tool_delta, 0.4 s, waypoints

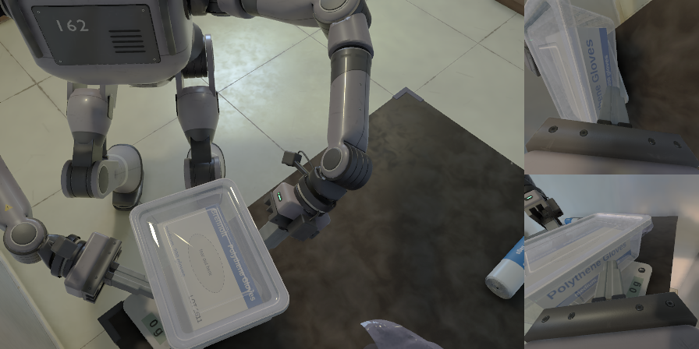R -169 747 283, 93 24 -29, -29 -3 -96, 0. L 2 751 362, -62 73 -29, 76 65 0, 0. Camera 829, 1 83 56, 100 -1 0

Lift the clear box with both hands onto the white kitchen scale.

R481500504502500500500 L498498524502499501505
